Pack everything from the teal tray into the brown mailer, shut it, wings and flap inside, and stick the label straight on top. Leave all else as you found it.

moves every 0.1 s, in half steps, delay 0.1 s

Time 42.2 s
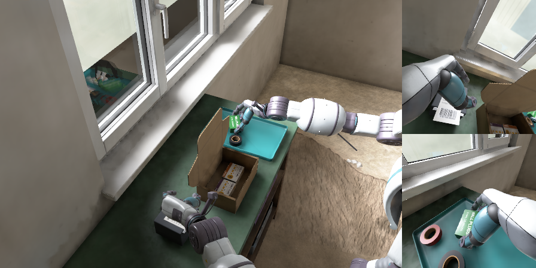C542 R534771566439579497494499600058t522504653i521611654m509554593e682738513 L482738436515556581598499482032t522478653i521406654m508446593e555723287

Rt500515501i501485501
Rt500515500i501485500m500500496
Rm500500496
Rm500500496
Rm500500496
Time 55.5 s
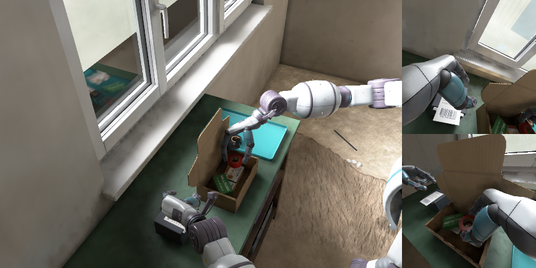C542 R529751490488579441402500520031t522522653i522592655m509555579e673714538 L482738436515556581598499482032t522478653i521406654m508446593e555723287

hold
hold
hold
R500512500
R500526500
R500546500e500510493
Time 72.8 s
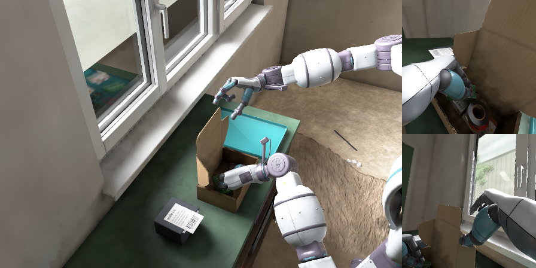C542 R521715520444554437431428501051t521509654i521607655m509555593e676679556 L516760474461571559583500556000t521452653i525435655m508445586e590759353

hold
R500500500500500500500
Lt500498499i500503499
L500502500
L502500499
hold
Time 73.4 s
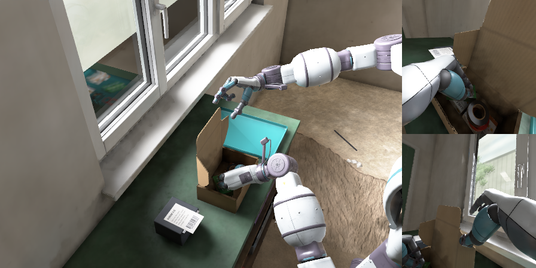C542 R521714521444554437431428500051t521509654i521607655m509555593e676679556 L516760474461571559583500556000t521452653i525435655m508445586e590759353

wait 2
L500502500
L500506500i501502499
L500510500
L500512500t500497499i501503499
L500514500t500493498i501508498m500500499
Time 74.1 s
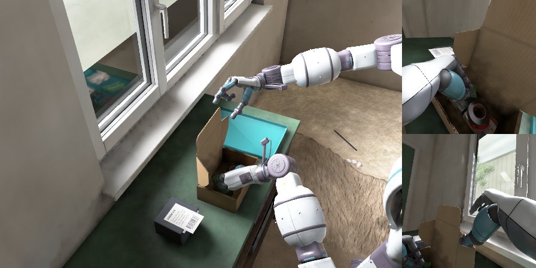C542 R521714521444554437431428500051t521509654i521607655m509555593e676679556 L516761474461571559583500556000t522452653i525435655m508445586e590759353

Lt500490496i502511496m500500497
Lt499490496m500500496
Lt498491496
L497510500m500500497
R496500498t500502500i500499500 L497510500t498492497i501509497m500499497
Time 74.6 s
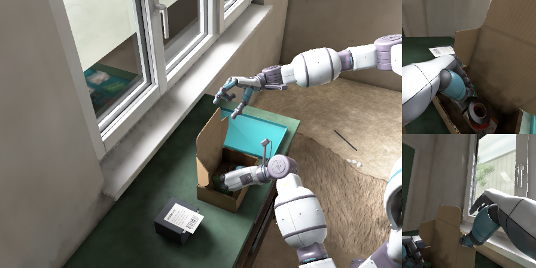C542 R521714521444554437431428500051t521509654i521607655m509555593e676679556 L517761474461571559583499555000t524451652i527436655m508445582e591760352

R493500490t500505500i500495500 L497512500t498492497i501508497
R489500481t500508500i500492500 Lt498493497
R485500469t500510500i500489500 Li501508497
R480500458t500510500i500489500 Li501507497
R477500453t500501500i500498500 L497512502t497493497
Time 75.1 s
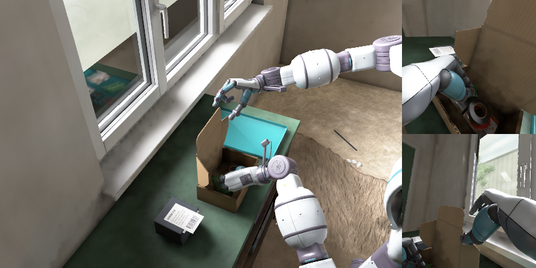C542 R520714518444554437431428500043t521515654i521601655m509555593e674680556 L517762474461570559583499555000t525451652i527436655m508444579e591760352

R477500457i500499500 Lt497494497
R483500468t500500499i500498500 Li500506498
R489500481t500504500
Rt500505500 Lt496495497
R497502500t500503500i500496499 Li500505498
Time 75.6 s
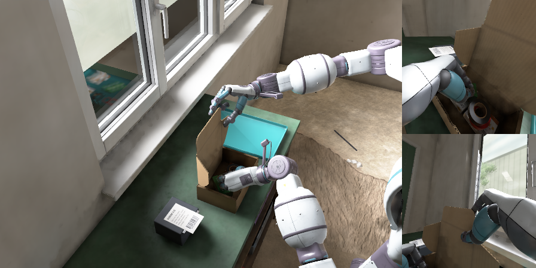C542 R514714507444554437431428500033t521520653i522593655m509555593e670683555 L517762474461570559583499555000t525452651i527436655m508444579e591760352

Rt499500500i500499500 Li501505498
Rt500501500i500501500 L498512501t497494498i501506498
Rt500501500i500501500 Lt497492499i500507498
Lt497492499
Rt501500500i500501500 Lt497491499i500509497
R500502500501498504500t500498500i499503500
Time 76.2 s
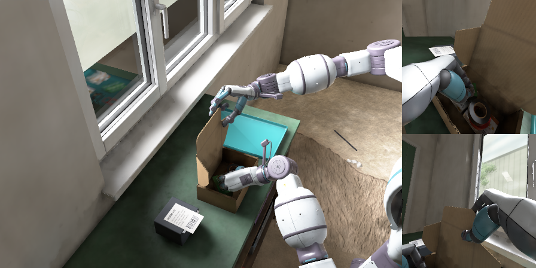C542 R514714506444553437431428500029t521523653i522592655m509555593e670684555 L516762474461570559583499555000t526451651i527436655m508444579e591760352

R502504499505498511500 Lt497491498i500510496
R506508498507496520500i500502500
R509508499510494528500 Lt497491497
R506508498509496523500 Lt497490497i501511496
hold
